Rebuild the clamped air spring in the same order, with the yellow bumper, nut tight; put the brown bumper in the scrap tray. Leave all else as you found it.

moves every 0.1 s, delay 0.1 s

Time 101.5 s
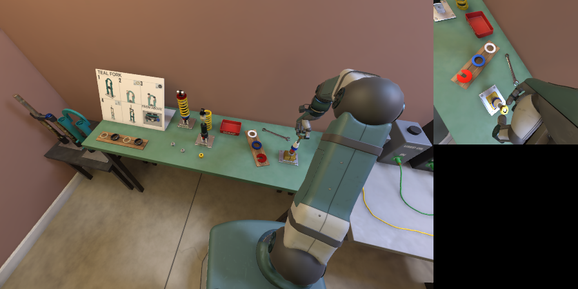C553 R599653378501580441500559580015t518526607i517568608m507544572e570551315

R500489499511509495500
R500494499522515492500m500500501
R500497498529520491500
R500499497532521492500
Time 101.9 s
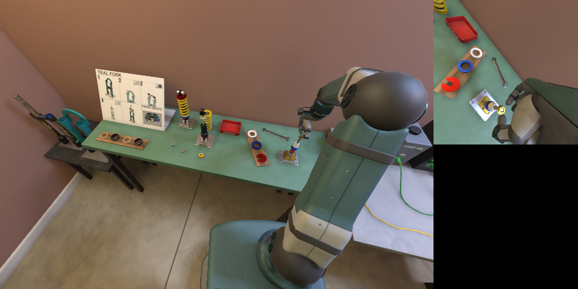C553 R599651378500594465522534591015t518526607i517568608m507544574e565541304

R500500497531519494500
R500502498528515496500
R500506499519509498500
R500510500509504499500
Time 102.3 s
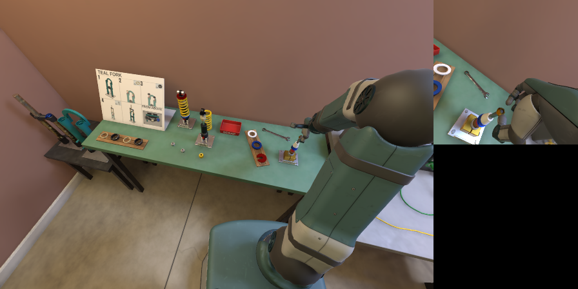C553 R599652379502600503544496590015t518526607i517568608m507544574e562536296

R500510500
hold
hold
hold
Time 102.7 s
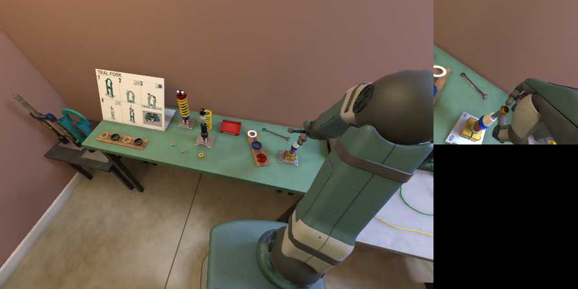C553 R599655379503600506545494589015t518526607i517568608m507544574e562537297

R501500501t500502500i500498500
Rt500505500i501495500
R500500500
Ri501495500
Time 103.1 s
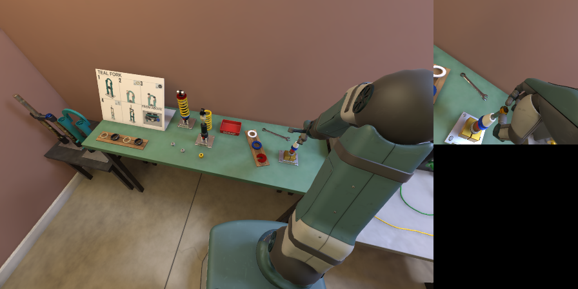C553 R599655379503600506545494589009t518530607i518564608m507544574e562537297

Rt500502500i500495500
Ri500495500
Rt500498500i500498500
R500499500t500500499i500498499
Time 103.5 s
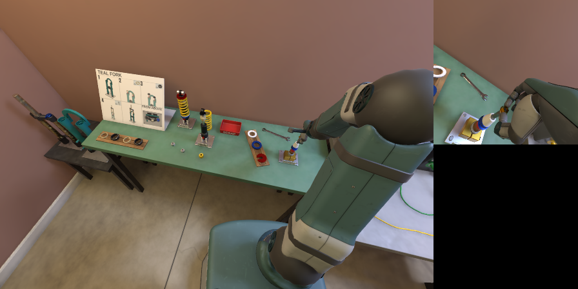C553 R599655379503600506545494589006t518531607i518560608m507544574e562537297

Rt500502498i500498498m500500497
R500499500
R500498500t501504499i501496499m500500497
Rt500504499i501495498m500500497
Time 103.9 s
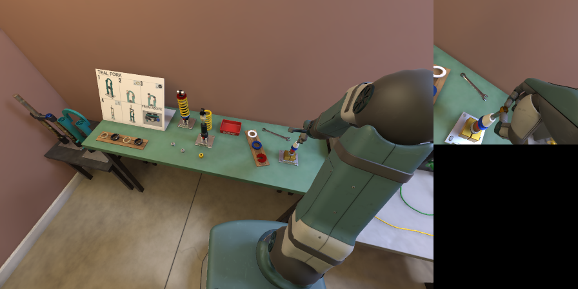C553 R599654379503600505545494589005t518532606i518560608m507544571e562537297

R500499500t500505498i501494497m500500497
R500499500t500506497i501493497m500500497
R500498500i501492497m500500497
Rm500500497
